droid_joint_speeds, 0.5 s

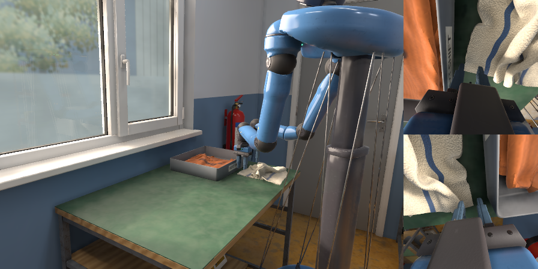R joints -8 15 80 0 -96 -102, 526 -152 43, 0 0 -100, 94 35 0, 30. L joints -27 11 87 0 -98 -44, 456 23 46, 0 0 -100, -95 -32 0, 30. Torso joints 749. Base. Camera -673 1166 546, 79 -59 -20, -59 -80 2

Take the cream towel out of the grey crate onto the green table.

[0.01, -0.02, -0.13, 0.00, 0.15, -0.01, 0.68, 0.00, 0.01, -0.18, 0.00, 0.18, 0.00, 0.68, 0.000, 0.000, 0.000, 0.000]
